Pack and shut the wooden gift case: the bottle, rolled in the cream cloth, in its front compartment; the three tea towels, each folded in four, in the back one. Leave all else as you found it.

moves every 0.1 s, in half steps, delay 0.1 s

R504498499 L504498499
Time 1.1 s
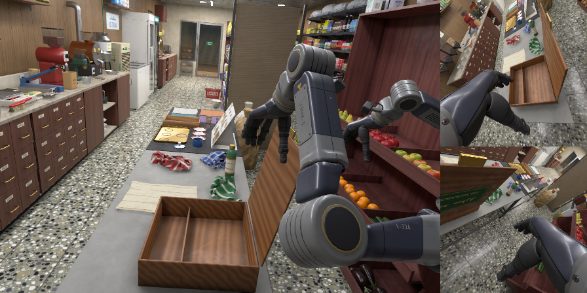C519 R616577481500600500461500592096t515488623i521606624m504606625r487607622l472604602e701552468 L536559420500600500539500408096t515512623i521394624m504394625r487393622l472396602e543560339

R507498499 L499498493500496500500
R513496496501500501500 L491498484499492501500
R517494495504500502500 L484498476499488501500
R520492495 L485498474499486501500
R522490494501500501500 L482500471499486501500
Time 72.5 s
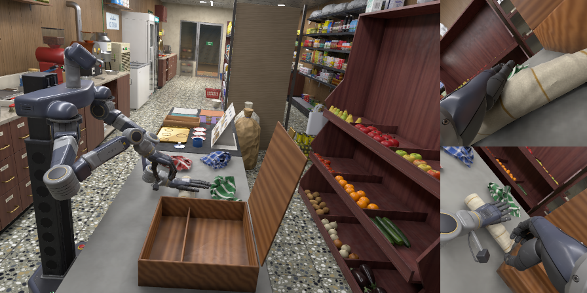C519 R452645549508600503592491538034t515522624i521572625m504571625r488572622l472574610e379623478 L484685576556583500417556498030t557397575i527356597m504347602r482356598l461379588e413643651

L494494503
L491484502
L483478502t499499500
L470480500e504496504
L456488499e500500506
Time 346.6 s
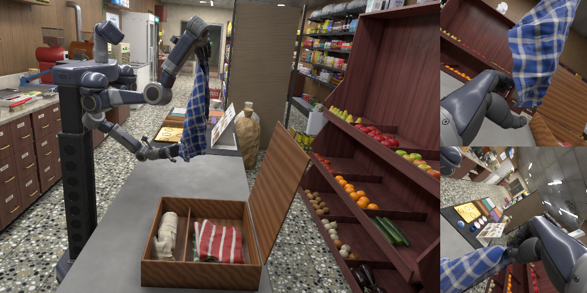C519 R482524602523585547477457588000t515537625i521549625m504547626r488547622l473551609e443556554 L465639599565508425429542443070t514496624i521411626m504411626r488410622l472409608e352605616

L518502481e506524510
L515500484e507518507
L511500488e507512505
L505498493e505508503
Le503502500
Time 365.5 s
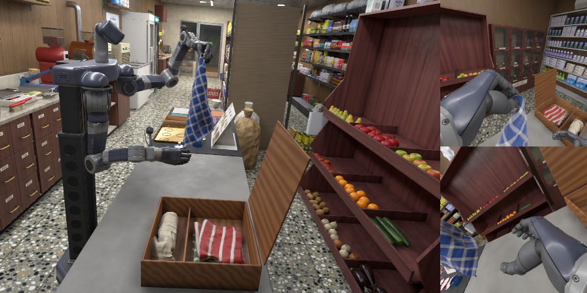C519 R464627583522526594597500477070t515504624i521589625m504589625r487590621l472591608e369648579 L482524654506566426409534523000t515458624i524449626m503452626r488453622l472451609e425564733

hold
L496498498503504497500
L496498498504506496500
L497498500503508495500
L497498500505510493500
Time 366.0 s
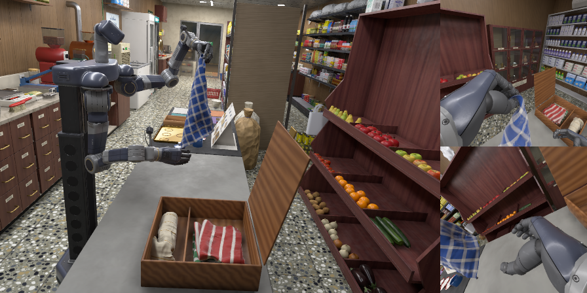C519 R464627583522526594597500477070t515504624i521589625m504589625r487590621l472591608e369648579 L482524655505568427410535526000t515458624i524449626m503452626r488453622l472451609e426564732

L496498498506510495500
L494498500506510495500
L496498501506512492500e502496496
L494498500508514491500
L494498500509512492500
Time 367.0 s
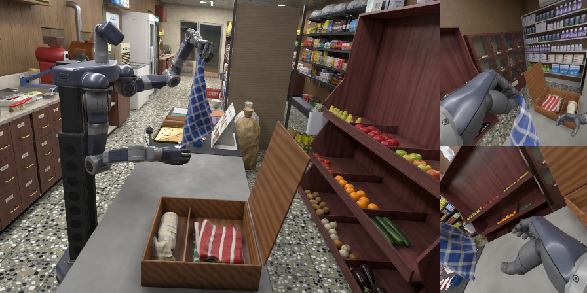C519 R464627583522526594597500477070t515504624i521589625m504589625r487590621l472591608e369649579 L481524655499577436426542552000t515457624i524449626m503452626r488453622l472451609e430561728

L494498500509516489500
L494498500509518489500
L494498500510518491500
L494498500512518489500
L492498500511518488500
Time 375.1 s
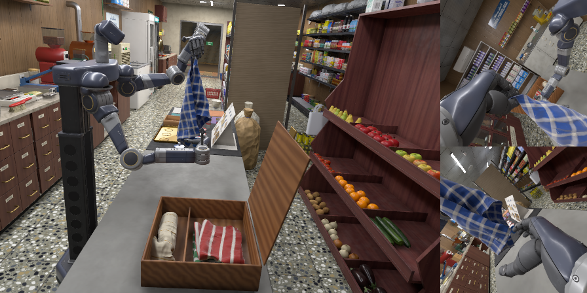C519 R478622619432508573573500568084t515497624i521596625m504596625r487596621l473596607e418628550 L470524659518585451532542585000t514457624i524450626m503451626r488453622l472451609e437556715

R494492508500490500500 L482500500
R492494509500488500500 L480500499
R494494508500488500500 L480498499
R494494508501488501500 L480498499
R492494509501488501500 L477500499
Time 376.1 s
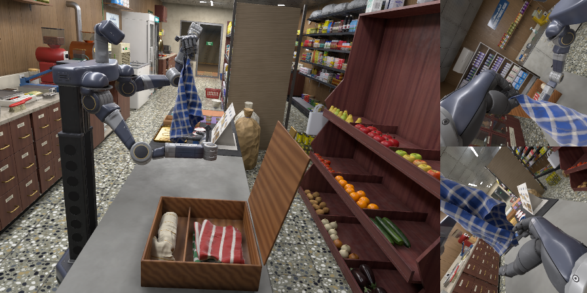C519 R474620625418507556556500583084t515497624i521596625m504596625r487596621l473596607e426622556 L460524659518585451532542585000t514457624i524450626m503451626r488453622l472451609e436560719

R488496513500492500500 L480500499
R488496511501492499500 L482498498
R488496511501492499500 L483498499
R491496511500492500500 L486498499
R493496507 L489498499
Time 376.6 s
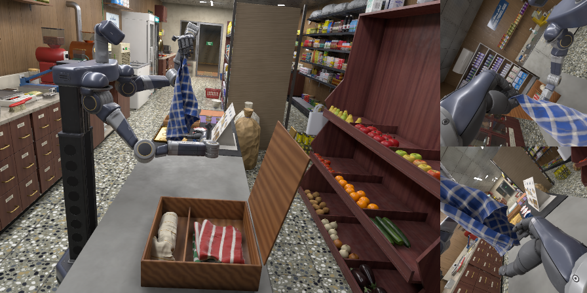C519 R471619628413507550550500587084t515497624i521596625m504596625r487596621l473596607e429620558 L456524659518585451532542585000t514457624i524450626m503451626r488453622l472451609e435561720

R494498503500498500500
hold
L496500498
R497498500
hold
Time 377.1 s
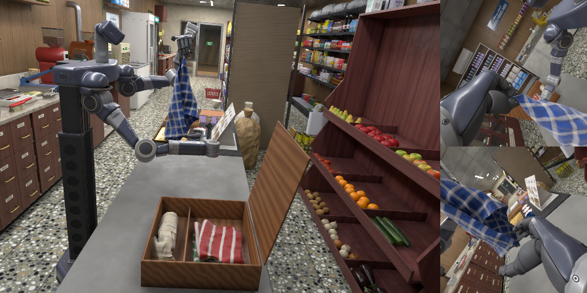C519 R471619629413506549549500587084t515497624i521596625m504596625r487596621l473596607e429620558 L456524659518585451532542585000t514457624i524450626m503451626r488453622l472451609e435561720

hold
hold
hold
hold
hold
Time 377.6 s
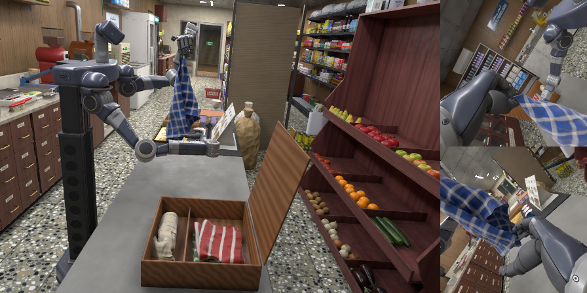C519 R471619629413507549549500587084t515497624i521596625m504596625r487596621l473596607e429620558 L456524659518585451532542585000t514457624i524450626m503451626r488453622l472451609e435561720

hold
L496498498
hold
hold
hold
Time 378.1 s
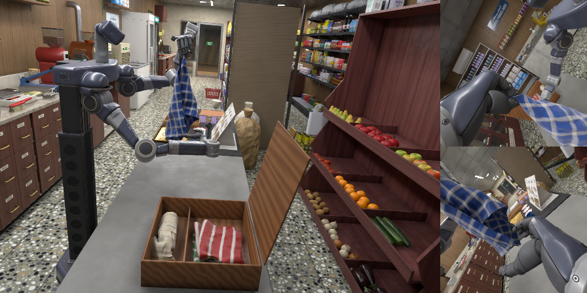C519 R471619629413507549549500587084t515497624i521596625m504596625r487596621l473596607e429620558 L455524659518585451532542585000t514457624i524450626m503451626r488453622l472451609e435561720

hold
hold
hold
hold
hold
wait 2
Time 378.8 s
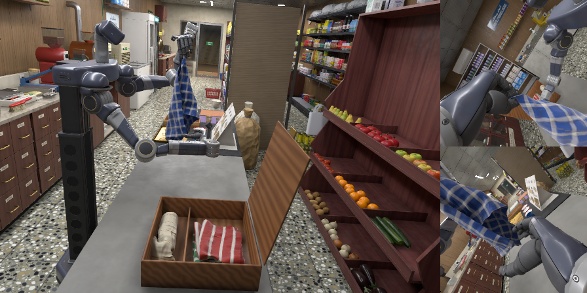C519 R471619629413507549549500587084t515497624i521596625m504596625r487596621l473596607e429620558 L455524659518585451532542585000t514457624i524450626m503451626r488453622l472451609e435561720

hold
hold
hold
hold
hold
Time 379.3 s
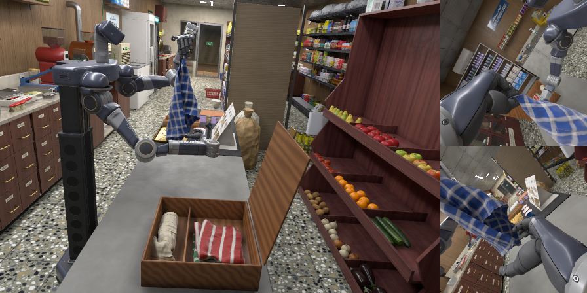C519 R471619629413507549549500587084t515497624i521596625m504596625r487596621l473596607e429620558 L455524659518585451532542585000t514457624i524450626m503451626r488453622l472451609e435561720

hold
hold
hold
hold
hold
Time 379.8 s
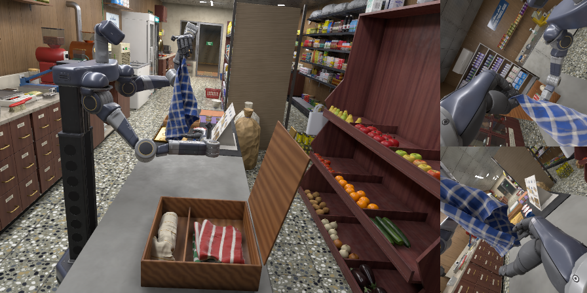C519 R471619629413507549549500587084t515497624i521596625m504596625r487596621l473596607e429620558 L455524659518585451532542585000t514457624i524450626m503451626r488453622l472451609e435561720

hold
hold
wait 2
R494498505
R492498512499498499500
R489500518
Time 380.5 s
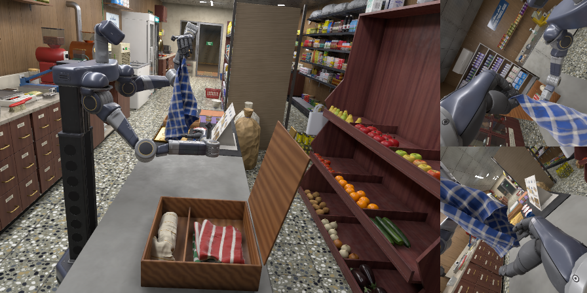C519 R471619630413507549549500587084t515497624i521596625m504596625r487596621l473596607e429620558 L455524659518585451532542585000t514457624i524450626m503451626r488453622l472451609e435561720

R487500522500498500500
R486498523500496500500
R484498525
R482498524500496500500
R479500521
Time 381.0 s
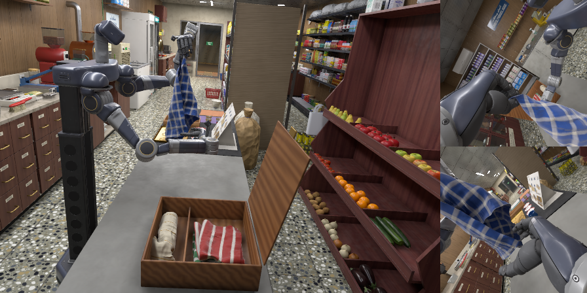C519 R468619635412507546546500589084t515497624i521596625m504596625r487596621l473596607e429621561 L455524659518585451532542585000t514457624i524450626m503451626r488453622l472451609e435561720

R478498517500496500500
R477498513500496500500
R480498510501496499500
R484500509
hold
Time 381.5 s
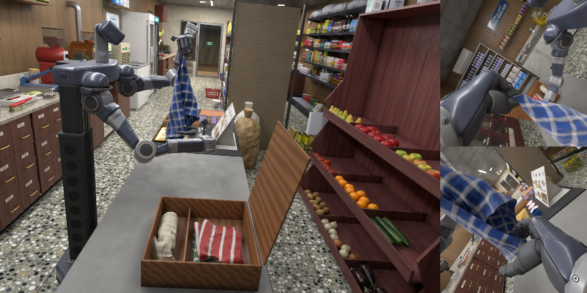C519 R463619640410507543543500590084t515497624i521596625m504596625r487596621l473596607e427623562 L455524659518585451532542585000t514457624i524450626m503451626r488453622l472451609e435561720

hold
hold
hold
hold
R497498497
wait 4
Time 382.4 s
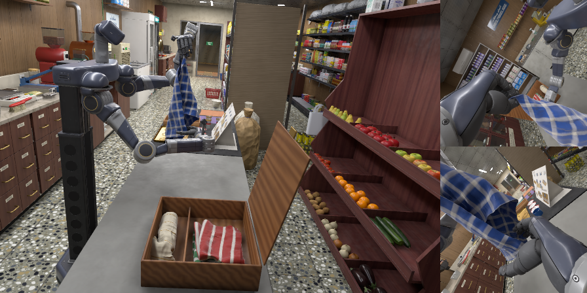C519 R462619640410507543543500590084t515497624i521596625m504596625r487596621l473596607e427624562 L455524659518585451532542585000t514457624i524450626m503451626r488453622l472451609e435561720

Rt500504500i500496500m500497500r500496500l500497501
Rt500506500i500495500m500495500r500494500l500495502
Rt500506500i500495500m500495500r500494500l500494502
Rt500505500i500495500m500495500r500494500l499495501
Rt500505500i500495500m500495500r500494500l499497500
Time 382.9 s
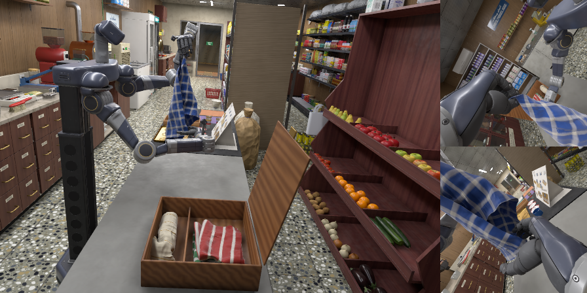C519 R462619640410507543543500590073t515503624i521590625m504591625r487590621l473587610e427624562 L455524659518585451532542585000t514457624i524450626m503451626r488453622l472451609e435561720

Rt500505500i500495500m500495500r500495500l499500499
Rt500505500i500495500m500495500r500495500l499503498
Rt500505500i500495500m500495500r500495500l499503498
Rt500505500i500495500m500495500r500495500l499503498
Rt500505500i500495500m500495500r500495500l499508498
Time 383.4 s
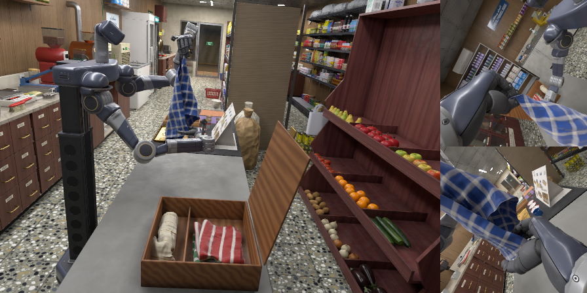C519 R462619640410507543543500590057t515511624i521582625m504583625r488582621l473582611e427624562 L455524659518585451532542585000t514457624i524450626m503451626r488453622l472451609e435561720

Rt500505500i500495500m500495500r500495500
Rt500504500i500495500m500495500r500495500
Rt500504500i500495500m500495500r500495500l500502499
Rt500504500i500495500m500495500r500495500
Rt500504500i500495500m500495500r500495500
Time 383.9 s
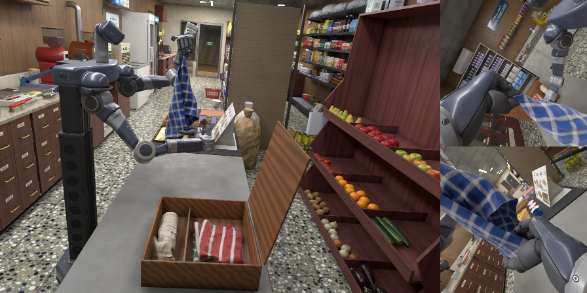C519 R462619640410507543543500590042t515517624i521574625m504575625r488574621l472590609e427624562 L455524659518585451532542585000t514457624i524450626m503451626r488453622l472451609e435561720

Rt500504500i500495500m500495500r500495500
Rt500503500i500495500m500495500r500495500
Rt500504500i500495500m500495500r500495500
Ri500495500m500495500r500496500
Rt499504500i500495500m500495500r500495500
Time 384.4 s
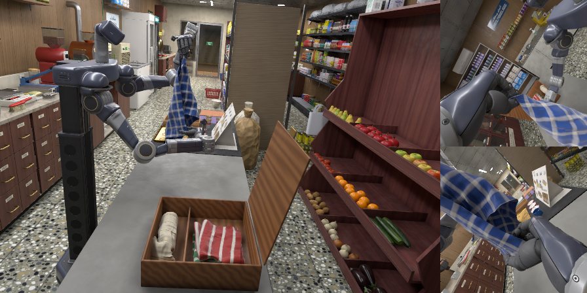C519 R462619640410507543543500590029t516523624i521566625m504567626r488566621l472590609e427624562 L455524659518585451532542585000t514457624i524450626m503451626r488453622l472451609e435561720

Rt499504500i500495500m500495500r500495500
Rt500504500i500495500m500494500r500495500
Rt500504500i500495500m500494500r500495500
Rt500504500i500495500m500494500r500495500
Rt500504500i500495500m500494500r500495500
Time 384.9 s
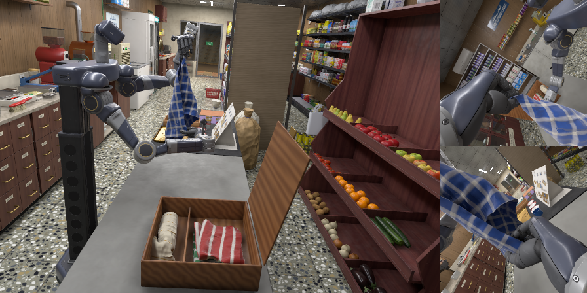C519 R462619640410507543543500590016t515528624i521559625m504559626r488559621l472590609e427624562 L455524659518585451532542585000t514457624i524450626m503451626r488453622l472451609e435561720

Rt500504500i500494500m500494500r500495500
Rt500504500i500494500m500495500r500495500
Rt500504500r500497500
Rt500504500i500495499m500495500r500495500
Rt500504500i500495499
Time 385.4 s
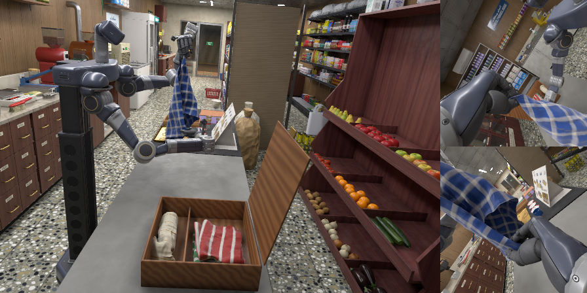C519 R462619640410507543543500590001t515535624i521551626m504550626r488551622l472590609e427624562 L455524659518585451532542585000t514457624i524450626m503451626r488453622l472451609e435561720

Rt500505500m500497499
Rt500506500
Rt500503499i500499499r500499500l500498501
Rt501511497i499494498m500497499
Rt502519493i499490496m500495498
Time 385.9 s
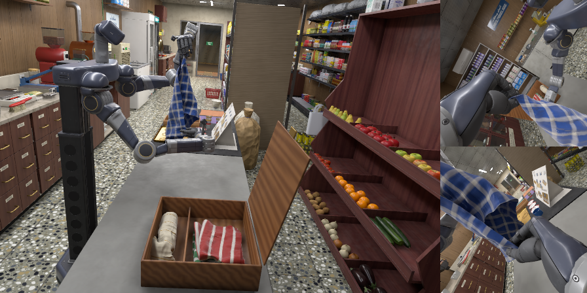C519 R462619640410507543543500590000t515535625i521548625m504547625r488547622l472590609e427624562 L455524659518585451532542585000t514457624i524450626m503451626r488453622l472451609e435561720

Rt502524491i499488495m501494497
Rl500501500
hold
Rt502522491
Ri494491496
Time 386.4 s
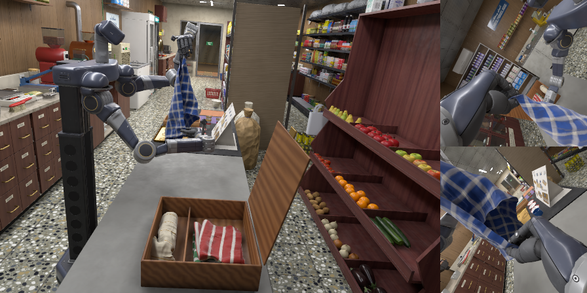C519 R462619640410507543543500590000t515538625i526546624m505547626r488547622l472589609e427624562 L455524659518585451532542585000t514457624i524450626m503451626r488453622l472451609e435561720

hold
hold
Ri498489495
hold
hold
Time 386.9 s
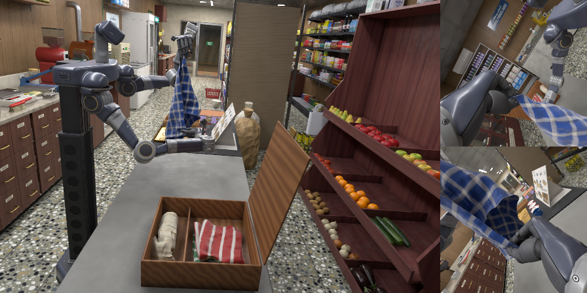C519 R462619640410507543543500590000t514538625i523548625m505547625r488547622l472589609e427624562 L455524659518585451532542585000t514457624i524450626m503451626r488453622l472451609e435561720

hold
hold
hold
hold
hold
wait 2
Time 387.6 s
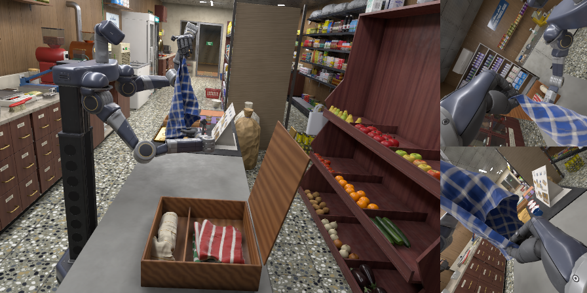C519 R462619640410507543543500590000t515538625i524548625m505547626r488547622l472589609e427624562 L455524659518585451532542585000t514457624i524450626m503451626r488453622l472451609e435561720

hold
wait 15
R499498490499502499500 L499502501500496500500
R501496483497506497500 L500506506500492503500e492504515
R501496480499508496500 L500510506501490504500
R503498479499508493500 L500510506501488504500
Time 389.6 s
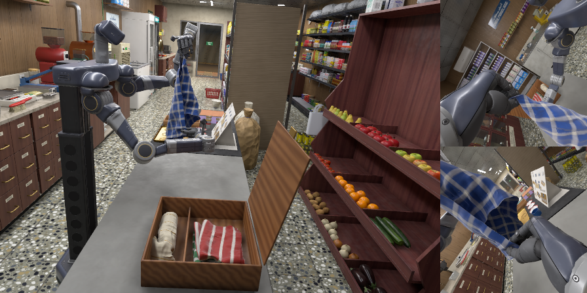C519 R463619638411509545546500589000t515538625i524548625m505547626r488547622l472589609e426624560 L456525660518586452528542586000t514457624i524450626m503451626r488453622l472451609e434562722

R504498475499508493500 L501512507501488504500
R504496472499510493500 L504514510503486506500
R504496472498512491500e489504472 L504514510501484507500
R506496471496512493500 L502514511501482507500
R506496468496512493500 L502516511501482507500
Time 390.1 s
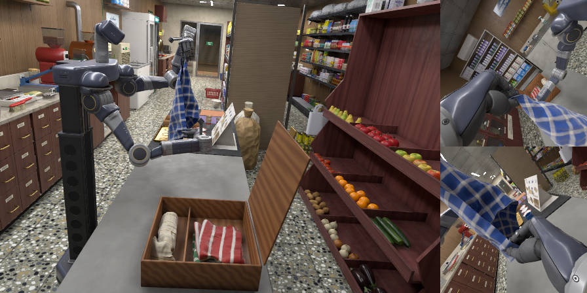C519 R465618632417516553554498584000t515538625i524548625m505547625r488547622l472589609e422626553 L457529663520587455514543589000t514457624i524450626m503452626r488453622l472451609e431565727

R505496466498514491500 L502518511503482506500
R506494465496514490500 L504518513501480507500
R505494463496514490500 L504518513501480510500
R505492463495514488500 L504522513501480510500
R503490465495514488500 L505526512501478510500
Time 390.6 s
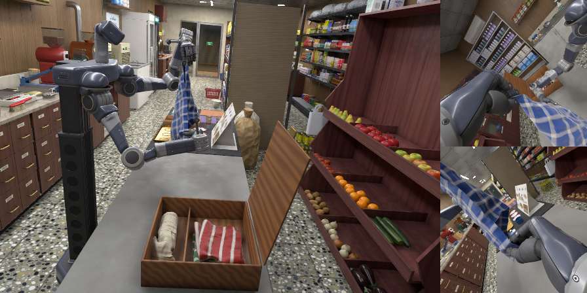C519 R467618623426525563564496577000t515538625i524548625m505547625r488547622l472589609e416628548 L459534667520589460494542591000t514457624i524449626m503452626r488453622l472451609e428570732

R503486465492514488500 L505528512499478511500e480522523
R502484466491514490500e484498476 L504528510497480511500e480524520
R500484467489516488500e486502475 L504530510495480512500e481528517
R499482466491516487500e484502476 L506532510495478515500
R501478465491514487500 L506532510496478514500
